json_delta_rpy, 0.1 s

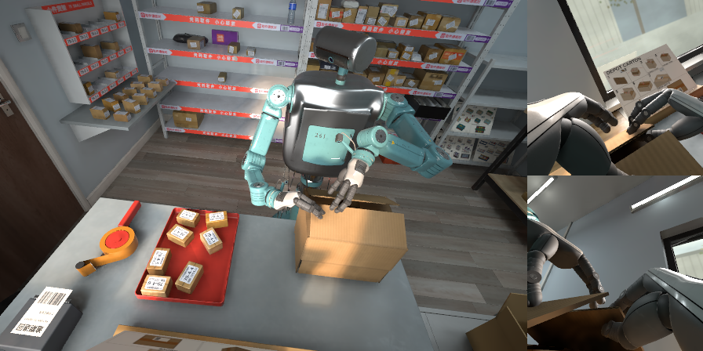R 574 -91 256, 37 91 -21, 50 0 86, 0, tips 14 41 124, 20 53 126, 5 54 125. L 535 -50 282, 22 -41 -89, -96 10 -28, 80, tips 17 1 124, 21 -95 126, 4 -94 125. Base. Camera 1052 -253 797, -75 -2 -66, -8 99 6

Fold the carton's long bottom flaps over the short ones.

{"right": {"position": {"x": 0.3, "y": -0.1, "z": 1.7}, "rotation": {"roll": 0.1, "pitch": -0.2, "yaw": -0.2}}, "left": {"grip": 0.80}}
